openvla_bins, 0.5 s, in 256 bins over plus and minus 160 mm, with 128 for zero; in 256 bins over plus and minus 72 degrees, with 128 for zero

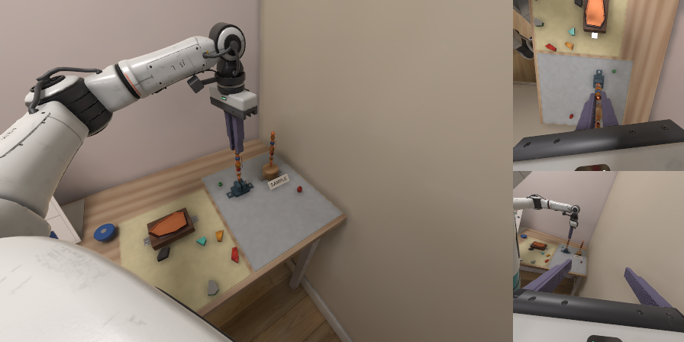R 393 58 -19, -27 -36 89, 89 -45 9, 128. L -58 -71 556, 1 73 68, -71 -48 52, 13. Base. Head 28 43. Camera 519, 0 -74 -68

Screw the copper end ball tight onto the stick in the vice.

128 128 128 128 128 128 255 128 128 128 128 133 133 56 128 128 128 128 128
